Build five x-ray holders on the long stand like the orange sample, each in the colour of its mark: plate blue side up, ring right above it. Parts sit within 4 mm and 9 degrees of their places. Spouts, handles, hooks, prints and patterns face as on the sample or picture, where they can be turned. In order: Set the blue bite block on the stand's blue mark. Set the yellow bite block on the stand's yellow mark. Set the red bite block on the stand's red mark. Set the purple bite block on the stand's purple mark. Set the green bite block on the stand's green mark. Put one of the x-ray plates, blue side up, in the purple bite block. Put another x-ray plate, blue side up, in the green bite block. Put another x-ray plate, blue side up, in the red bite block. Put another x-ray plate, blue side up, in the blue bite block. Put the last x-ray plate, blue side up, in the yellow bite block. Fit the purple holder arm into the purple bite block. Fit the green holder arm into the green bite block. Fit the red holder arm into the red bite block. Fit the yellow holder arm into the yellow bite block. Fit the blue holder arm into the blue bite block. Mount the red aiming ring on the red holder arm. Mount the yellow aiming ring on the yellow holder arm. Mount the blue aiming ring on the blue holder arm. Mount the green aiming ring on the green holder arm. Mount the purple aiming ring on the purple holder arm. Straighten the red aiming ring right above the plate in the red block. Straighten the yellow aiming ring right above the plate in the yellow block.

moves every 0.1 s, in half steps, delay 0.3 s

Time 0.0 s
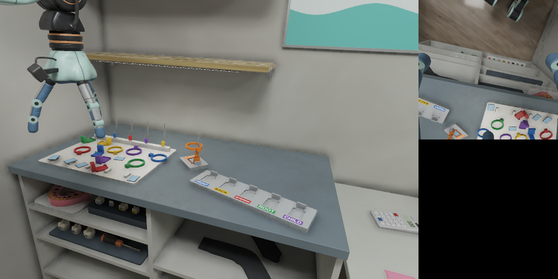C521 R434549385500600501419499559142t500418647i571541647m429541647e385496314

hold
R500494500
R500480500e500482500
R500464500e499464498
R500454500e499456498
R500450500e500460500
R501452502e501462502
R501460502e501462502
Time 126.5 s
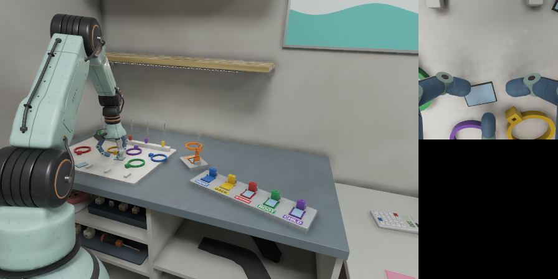C521 R408623501500600500437500577045t500470633i526515633m473516633e417507434

R500504500
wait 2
Rt500503500i496498500m504497500
hold
Rt500506500i496498500
Rt500505500i496498500m504498500
Rt500505500i496498500m504498500
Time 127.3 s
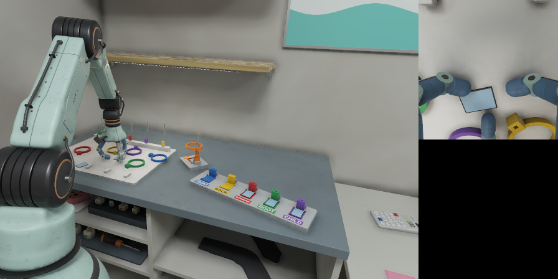C521 R408625501500600500437500577043t500470633i526515632m474515632e417507434

Rt500499499i496498500m500500501
Ri496497500m499500500
Rt500498500i496497500
Ri496497500
Ri496498500
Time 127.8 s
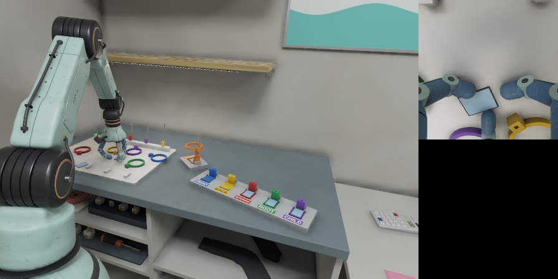C521 R408625501500600500437500577032t500475633i519511632m478513633e417508434

Ri496498500
Ri496498500
Ri496498500
Ri496498500
Ri496498500
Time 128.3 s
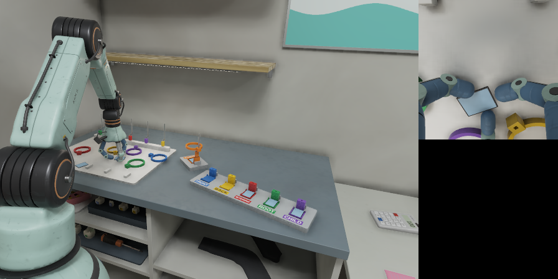C521 R408625501500600500437500577029t500474633i514508632m477513632e417508434

Rt500503499i499499499m503499499
Rt500506498i497498497m505497498
hold
hold
Ri498499499
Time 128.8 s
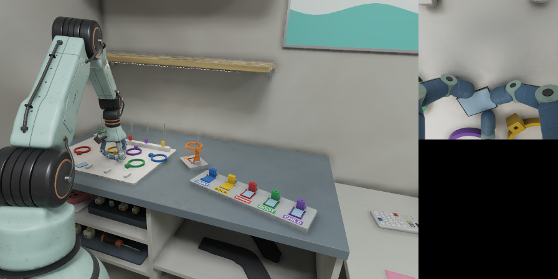C521 R408625501500600500437500577024t500475632i509506632m478513632e417508434

Rt500503499i499500500m503497499
hold
Ri499499499m503496499
R500490500t500504498i498499498m504496498
R500468500
R515450493500498500500i498499499
R540448481500492500500t500503499i499500500m502496499
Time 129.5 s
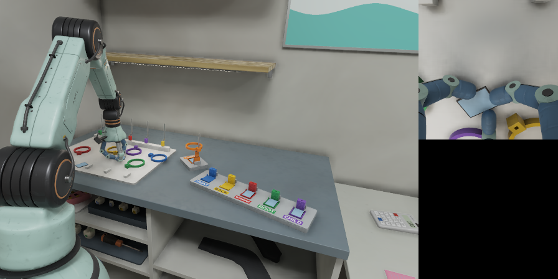C521 R408624501500600500437500577023t500476632i509505631m479513632e417507434

R567462468500486500500
R585482459498482501500
R595494452498480501500i500499500m502497499
R597500451497480499500
R595500452497480499500t500504499i499499500m504496498
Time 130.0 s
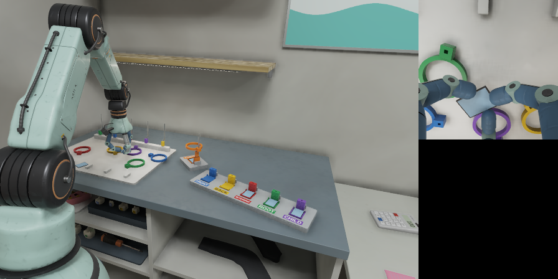C521 R421614494500600500430500571023t500476633i508505631m479513633e423499425

R598498453499480498500i498499499m505497498
R598500453499480498500
R597500451497480499500t500504498i498499499
R597500451498480501500m504495497
R598498453498480501500t500505497i498499499m505495497
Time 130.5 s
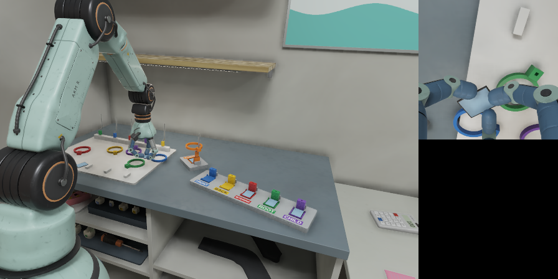C521 R448614481500600499417500556020t500477633i507504631m480514633e433495417

R596498454497480499500t500505498
R595500452499478498500t500503499i498499500m503497499
R595500452499478498500t500502500m502498500
R576500463497484499500t500503502i503502503m501499503
R540500481t500504502m502499503
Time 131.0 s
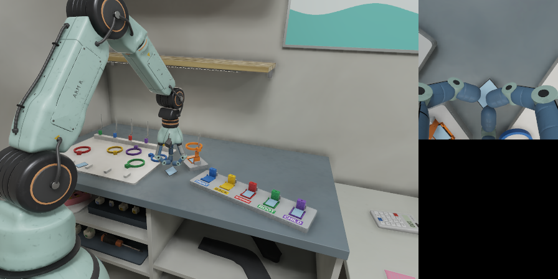C521 R473613469499600498409500541011t500482631i505503630m485509630e440494414

Rt500504501m502499502
Rt500505500m504498500
Rt500504500m505497500
Rt500501500m501499499
Rt500499500i500500499m500500499
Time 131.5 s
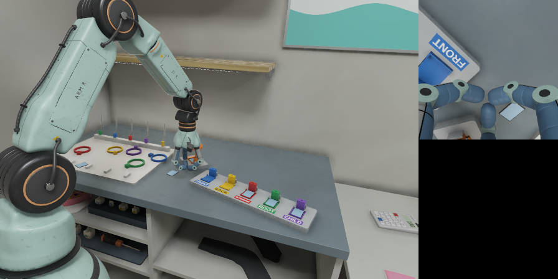C521 R486613463499600497405500532007t500488632i508505632m488507633e446495412

R500496500t500493500i505503500m494503500
R500490500t500485502i514508501m488507501
R500488500t500482502i518510501m485509501
R500488500
R500492500t500493500
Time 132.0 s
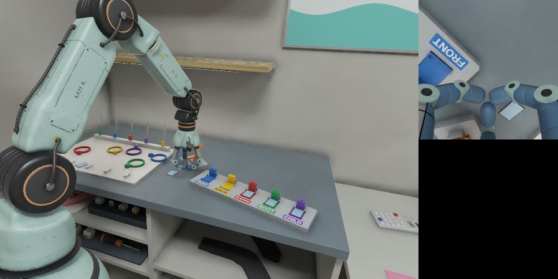C521 R486612463499600497405501532016t500483633i512507632m485508632e445495411

R500494500t500498499
hold
Rt500500499
hold
hold
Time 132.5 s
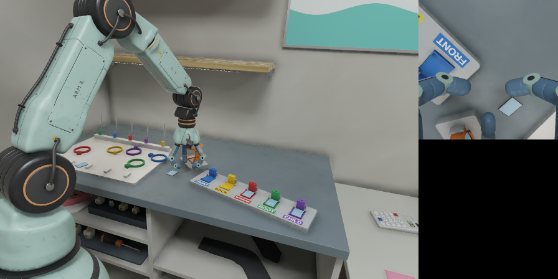C521 R486610463499600497405500532045t500469633i526515633m474515633e445494411

R486502511
R473504525500498500500
R464508533500488500500
R457512537503478501500
R460512533503472501500
R465512530503470501500
R470520527503472501500
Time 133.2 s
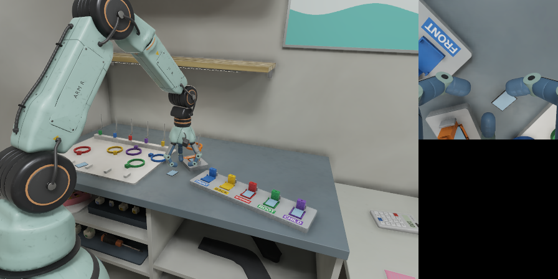C521 R479612469500600497403501526045t500469633i526515633m474515633e443495414

R472528523503474501500
R483532514503484501500
R494530506
R500518500
R500506500
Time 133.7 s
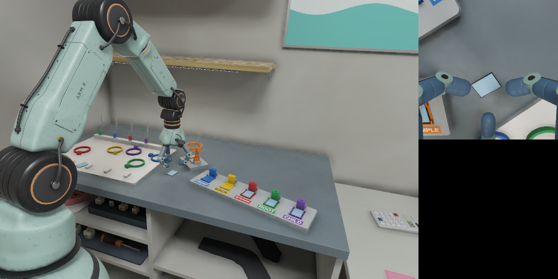C521 R470617476500600499400500501045t500469633i526515633m474515633e441498418

hold
R500500500
hold
R502504506
R504510509
R502518506
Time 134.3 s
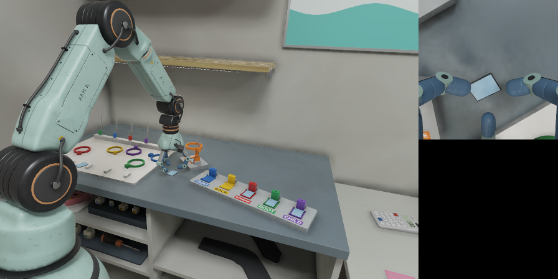C521 R470621476500600500400500500045t500469633i526515633m474515633e442499420

R501522502
R500520500
R500516500
R500512500
R500508500
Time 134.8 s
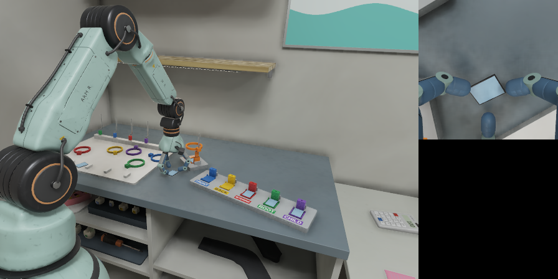C521 R471625478500600500400500500045t500469633i526515633m474515633e443502423

hold
hold
Rt500504500i495497500m505497500
Rt500510500i490495500m510494500
Rt500506500i491495500
Rt500504500i495497500m504498500
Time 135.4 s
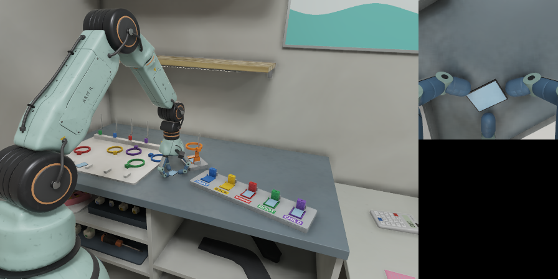C521 R471627478500600500400500500044t500470633i526515633m474515633e444502423

Rt500500498i498499498m502498498
Rt500503497i497498497m505497497
Ri496498497m505496497
Rt500505498
Ri497498499
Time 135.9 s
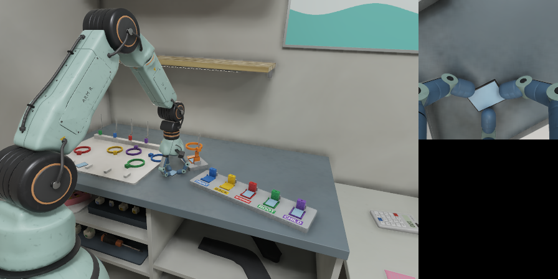C521 R471627478500600500400500500032t500474633i519511633m479513633e444502423

hold
hold
R500482500
R501460497
R511448481
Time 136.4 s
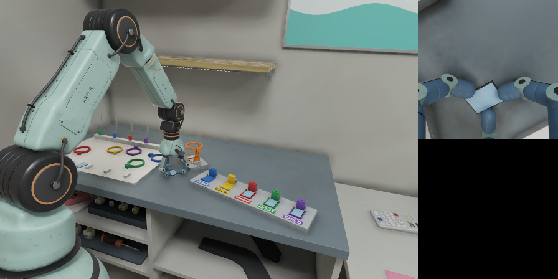C521 R471627478500600500400500500029t500475633i517510632m480512632e444502423

R524446463498502501500
R536466441497506502500
R547484426496508501500
R559494433496508501500
R572496453496508501500
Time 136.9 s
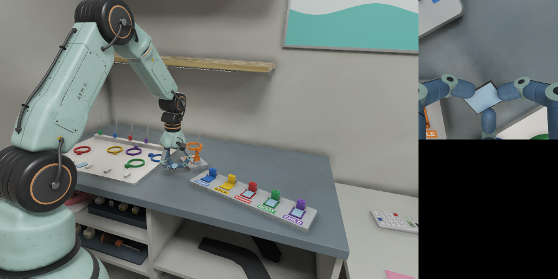C521 R474616472500600500400500501029t500475633i517510632m480512632e442496414

R582496480496508501500
R588498500496508501500
R578506509497506499500i497498498m503495498
R561518510499504498500
R537526509
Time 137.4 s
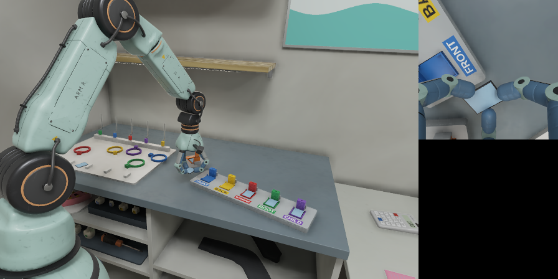C521 R493614459498600496400499509029t500475633i517510632m480512632e451497412

R520526509
R506516506
R501506502
hold
hold
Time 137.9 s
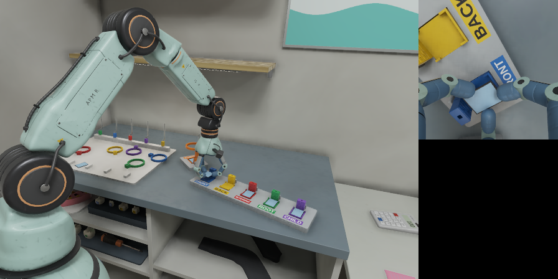C521 R505619462498600495401499512029t500475633i517510632m480512633e458504417

R499506503498504501500
R499510503498506501500
R499510503
R500508500
hold
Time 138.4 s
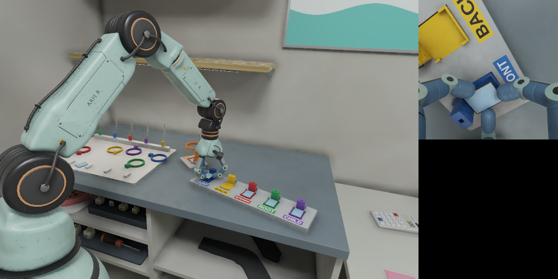C521 R505620462498600495401499514029t500475633i517510632m480512633e458504417

R500504500
hold
hold
hold
Rt500502499m502497499
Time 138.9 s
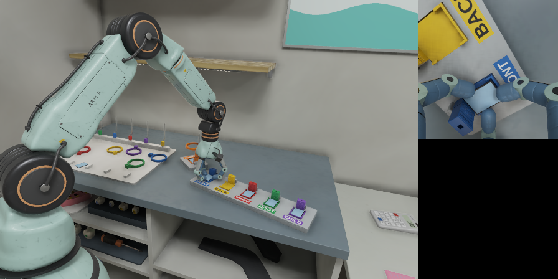C521 R505622462498600495401499514028t500475633i516509631m480512633e459505418

Rt500500501m501500500
Rt500498500i503501500m498501500
Rt500495500i505503501m496502500
hold
Rt500499499i506504501m498501500
Ri505503501
hold
Rt500501500i502502501
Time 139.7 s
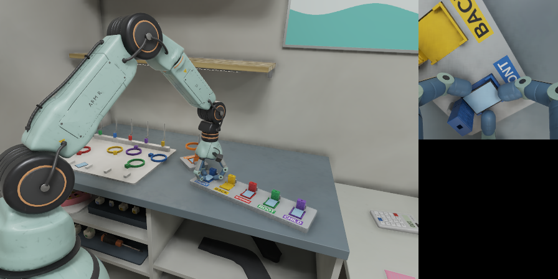C521 R505622462498600495401499514036t500470633i520511631m476514633e459505418

hold
R500496500
R500492500
R500492500
hold
R500498500
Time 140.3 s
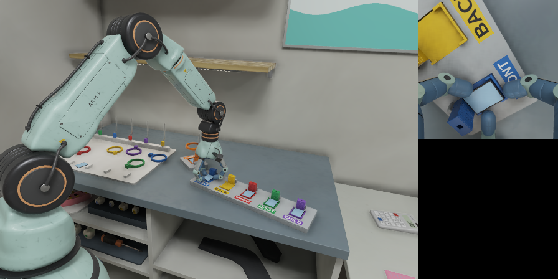C521 R505621462498600495401499514038t500472633i523514632m476514633e459505418

hold
hold
R503498505503500501500t500513500i490494500m510494500
R508498509
R507498507503500501500t500511500i490494500m511494500
Rt500507500i496497500m505497500
